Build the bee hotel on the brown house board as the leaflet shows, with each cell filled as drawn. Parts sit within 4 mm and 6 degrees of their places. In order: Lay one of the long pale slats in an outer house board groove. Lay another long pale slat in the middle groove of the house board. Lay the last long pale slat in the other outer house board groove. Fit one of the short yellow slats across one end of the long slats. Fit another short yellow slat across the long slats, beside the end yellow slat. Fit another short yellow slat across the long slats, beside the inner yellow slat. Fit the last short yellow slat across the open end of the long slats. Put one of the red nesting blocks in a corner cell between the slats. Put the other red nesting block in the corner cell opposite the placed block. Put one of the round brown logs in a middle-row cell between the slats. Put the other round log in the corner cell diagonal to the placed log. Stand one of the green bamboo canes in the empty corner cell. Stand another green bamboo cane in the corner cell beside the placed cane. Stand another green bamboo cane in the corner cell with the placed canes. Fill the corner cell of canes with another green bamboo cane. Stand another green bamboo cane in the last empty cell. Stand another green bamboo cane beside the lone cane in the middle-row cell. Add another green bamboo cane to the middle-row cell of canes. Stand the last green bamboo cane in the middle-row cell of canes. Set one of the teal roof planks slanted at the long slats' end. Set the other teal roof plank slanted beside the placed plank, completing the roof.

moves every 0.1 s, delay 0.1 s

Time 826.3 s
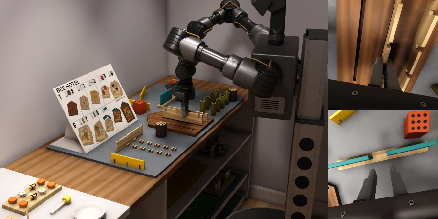C521 R523702870470594516548500588026e588614894 L526718786500600500548500588005e516617734

hold
hold
L500502500
L500504501
L500507501
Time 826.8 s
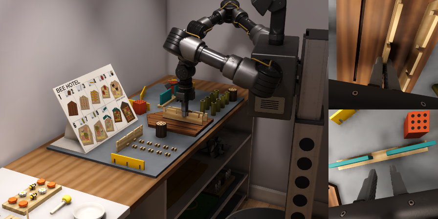C521 R523702870470594516548500588026e588614894 L526719786500600500548500588005e515617734

L500507500
L500506500
L500504500
hold
hold
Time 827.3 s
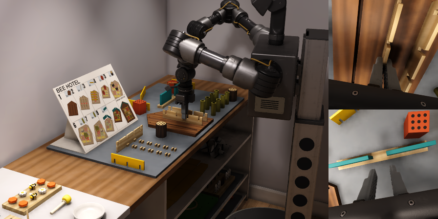C521 R523702870470594516548500588026e588614894 L526721786500600500547500588005e515620735

L500500500
hold
hold
L500500500500500500521
hold
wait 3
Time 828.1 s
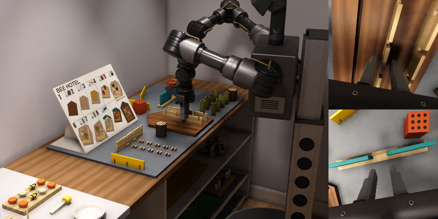C521 R523702871470594516548500588026e588614894 L526722787500600500548500588026e515620735

hold
hold
hold
hold
L500486499
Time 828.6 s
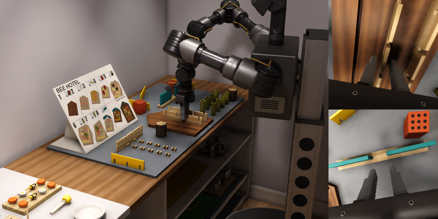C521 R523702870470594516548500588026e588614894 L526722787500600500548500588026e515620735

L499471499500499500500e505476494
L495457496500496500500
L490454491500492500500
L482464484500486500500
L476481479500482500500
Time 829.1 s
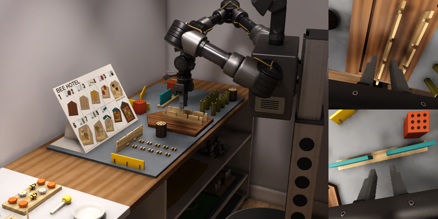C521 R523702871470594516548500588026e588614894 L523705784500600500541500591026e517609730

L473494477500480500500
L472501477500479500500
L472503477500479500500
L472503476500479500500
L473503476500479500500
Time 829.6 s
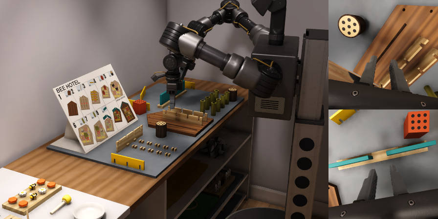C521 R523702871470594516548500588026e588614894 L510703773500600500507500600026e512608717

L473503477500479500500
L472503477500479500500e494504481
L472502477500479500500e495503481
L473502477500480500500
L473503477500480500500
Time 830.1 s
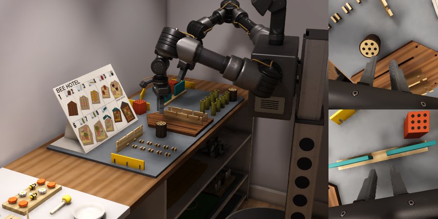C521 R523702871470594516548500588026e588614894 L496704762500600500471500596026e508611706

L473503476499479500500
L473503477499479500500
L472502477500479500500
L472503477500480501500
L473503477500480501500
